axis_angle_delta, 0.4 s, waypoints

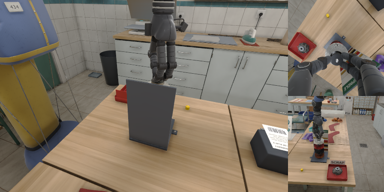R 898 -261 253, -1 -1 -100, 52 -86 0, 25, tips 0 -24 176, 15 24 178, -15 23 178. Camera 952 -726 460, -18 82 -54, 97 22 1

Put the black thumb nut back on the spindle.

position: 0.2 0.0 -0.1; rotation: -0.01 -0.01 -1.00 27.7; gripper: 1.0; thumb: 0.0 2.1 -0.8; index: 0.0 -1.7 -0.6; middle: 0.0 -1.6 -0.5
